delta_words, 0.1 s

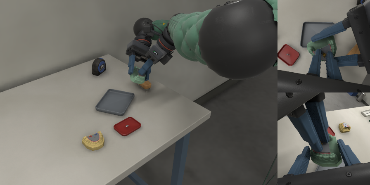R 8 503 868, -10 52 -85, -82 -52 -23, 60. L 24 484 863, -56 82 8, 41 19 89, 13. Camera 629, 1 56 83, 100 -2 0

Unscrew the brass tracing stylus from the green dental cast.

R right 0 tipaway 0 close 10 L right 1 tipnear 1 cw 2
